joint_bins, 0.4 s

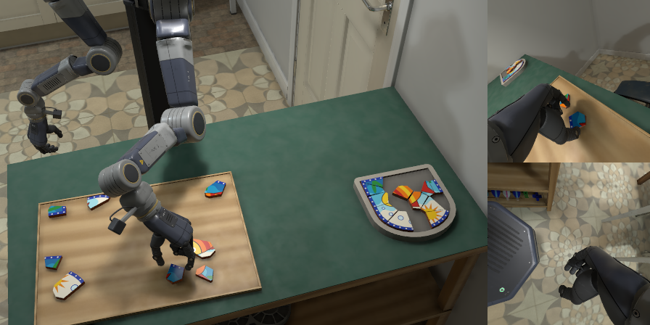R joints 87 -23 -22 79 -7 -57 -62, 171 -294 544, -56 0 -83, 83 0 -56, 32, tips 15 23 124, 21 70 125, 4 70 125, -12 70 122, -28 73 109. L joints 33 48 -27 62 -18 -99 94, 556 494 877, 19 5 -98, 30 -95 1, 30, tips 15 -16 124, 15 -78 125, 6 -44 74, -10 -40 66, -21 -39 59. Torso joints 570. Base. Camera 1100 989 1984, -59 -34 -74, -48 88 -2

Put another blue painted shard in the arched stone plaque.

128 128 128 128 128 128 128 84 128 128 128 128 128 128 128 128 128 128 128 128 128 128 128 127 126 128 125 127 132 131 81 128 128 128 128 128 128 128 128 128 128 128 128 128 128 128 128 128 128 128
